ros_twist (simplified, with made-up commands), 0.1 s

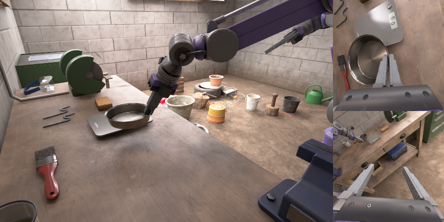R 370 -24 238, 30 81 -50, 74 -53 -41, 80. L 352 653 87, 44 24 -87, -13 -94 -32, 5. Camera -195 920 363, 77 -48 -42, -53 -85 -1

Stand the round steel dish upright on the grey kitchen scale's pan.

right_twist: {linear: {x: 0.000, y: 0.000, z: 0.000}, angular: {x: 0.00, y: 0.00, z: 0.00}}
right_gripper: {position: 0.080}
left_twist: {linear: {x: 0.242, y: 0.018, z: -0.003}, angular: {x: -0.01, y: -0.01, z: 0.40}}
left_gripper: {position: 0.000}
